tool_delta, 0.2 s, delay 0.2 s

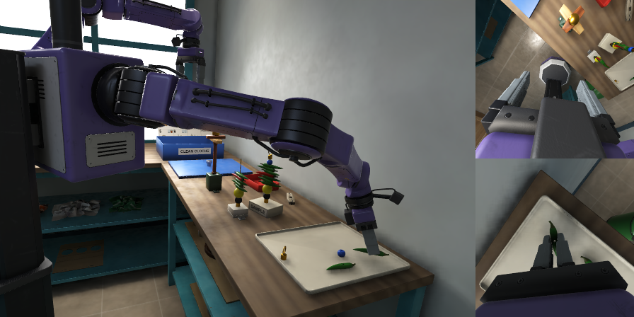R 385 385 694, 36 93 -12, -32 0 -95, 13. L -182 -18 1119, 0 100 0, 81 0 -58, 94. Base. Camera 426, 1 23 97, 100 -6 0

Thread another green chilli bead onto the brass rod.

R442465397493499516495 L500500500500500500500 B500500500
